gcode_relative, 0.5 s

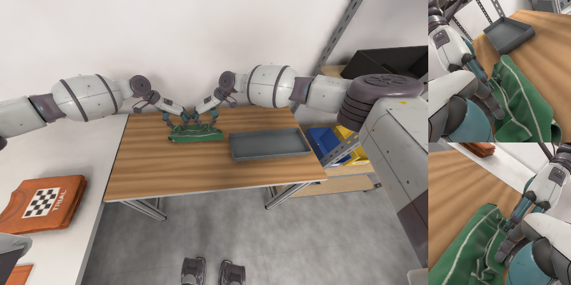R 719 122 835, 0 1 -100, -19 98 1, 44, tips 21 26 153, 30 90 154, 6 90 153. L 685 265 838, 1 -2 -100, -21 98 -2, 44, tips 21 -26 153, 30 -90 154, 6 -91 154. Camera 187 9 1432, 57 7 -82, 13 -99 0

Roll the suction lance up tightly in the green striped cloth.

T1 G91 G1 X-20.1 Y6.7 Z31.8 A0.4 B0.1 C-19.2 S52.6
T1 M100 (thumb) 0.1 -1.0 0.0
T1 M100 (index) 0.0 0.9 0.0
T1 M100 (middle) -0.1 1.6 0.3
T2 G91 G1 X-12.1 Y11.8 Z35.4 A0.0 B0.0 C0.0 S49.6
T2 M100 (middle) -0.6 -0.2 0.4
